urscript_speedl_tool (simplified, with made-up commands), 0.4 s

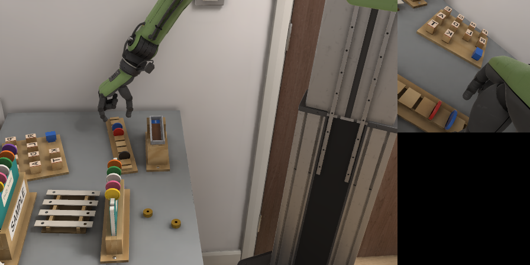R -210 722 1192, 9 99 -5, -95 7 -30, 35, tips 15 12 124, 15 81 125, 6 43 75, -10 40 66. Base. Camera 787, 3 54 84, 100 -5 0

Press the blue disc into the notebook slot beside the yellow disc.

speedl(in_tool([0.001, 0.001, 0.024, -0.03, 0.01, 0.02]), a=5)
rq_move(178)
set_thumb([0.000, 0.011, 0.000])
set_index([0.000, -0.012, 0.000])
set_middle([0.000, 0.000, 0.000])
set_ring([0.000, 0.000, 0.000])
set_base([0.000, 0.000, 0.000])
